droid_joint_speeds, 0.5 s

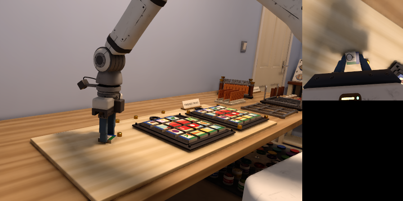R joints -20 46 94 0 38 -19, 605 202 30, 1 0 -100, 64 -77 1, 41. Torso joints 537. Base. Camera -15 506 292, 79 -58 -21, -58 -81 6

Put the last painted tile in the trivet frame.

[0.14, -0.14, 0.06, 0.01, 0.08, -0.37, 0.71, 0.000, 0.000, 0.000, 0.000]
